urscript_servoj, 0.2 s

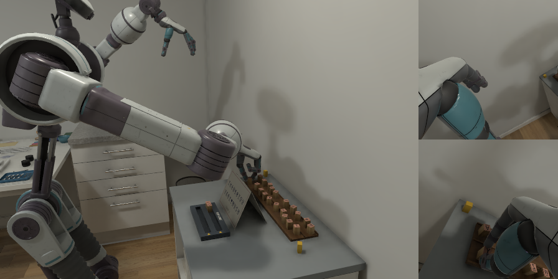R joints 77 16 -88 89 24 -81 88, 721 110 46, 3 -1 -100, 99 -14 3, 2, tips 21 41 153, 24 74 155, 9 54 88. L joints 18 89 37 123 90 -92 32, 480 462 583, 0 0 -100, -100 0 0, 119, tips 21 14 152, 30 -130 154, 6 -130 154. Torso joints 531. Base. Camera 278 -1092 619, 20 93 -30, 97 -22 -3
servoj([1.3525, 0.2728, -1.5410, 1.5612, 0.4255, -1.4177, 1.5348]) # right
rq_move(251) # right
set_thumb([0.021, 0.041, 0.153]) # right
set_index([0.024, 0.074, 0.155]) # right
set_middle([0.009, 0.054, 0.088]) # right
servoj([0.3081, 1.5487, 0.6394, 2.1484, 1.5793, -1.6103, 0.5657]) # left
rq_move(0) # left
set_thumb([0.021, 0.014, 0.152]) # left
set_index([0.030, -0.130, 0.154]) # left
set_middle([0.006, -0.130, 0.154]) # left
set_torso([0.531])
set_base([0.000, 0.000, 0.0000])

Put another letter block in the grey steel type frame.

servoj([1.3889, 0.2837, -1.5334, 1.6021, 0.4603, -1.4527, 1.5330]) # right
rq_move(255) # right
set_thumb([0.023, 0.053, 0.150]) # right
set_index([0.026, 0.063, 0.151]) # right
set_middle([0.009, 0.054, 0.084]) # right
servoj([0.3091, 1.5482, 0.6403, 2.1491, 1.5795, -1.6116, 0.5661]) # left
